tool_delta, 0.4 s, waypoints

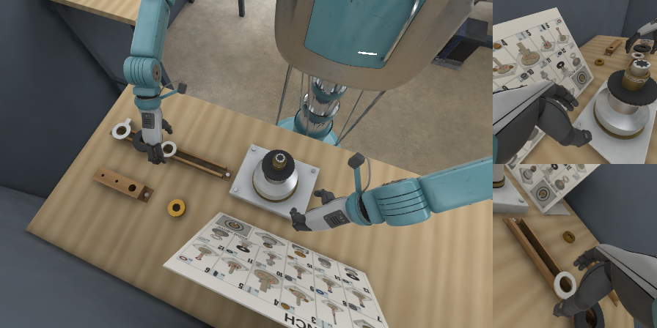R -269 670 322, 0 100 0, -13 0 -99, 83, tips 15 -2 124, 21 96 125, 4 96 125. L 125 603 127, -15 87 47, 77 -20 61, 54, tips 15 -12 124, 21 -81 125, 5 -81 126. Base. Camera 725, -3 93 36, 100 4 0

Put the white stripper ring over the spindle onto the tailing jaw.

R500505520500500500485t500507500i500492500m500492500 L500500500500500500501t500500500i500500500m500501500 B500500500
